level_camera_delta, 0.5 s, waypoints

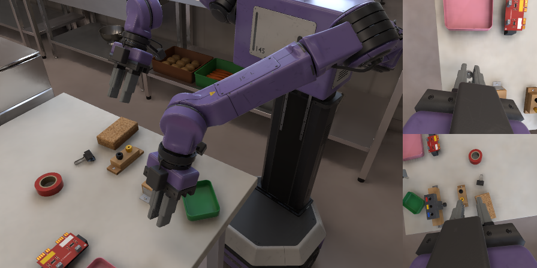R -206 443 718, -32 82 -47, -82 -1 57, 32. L -83 535 418, -27 92 -27, -71 0 70, 17. Camera 608, 0 62 78, 100 0 0

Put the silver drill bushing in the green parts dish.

R500500500500500500500 L570500583501500499483
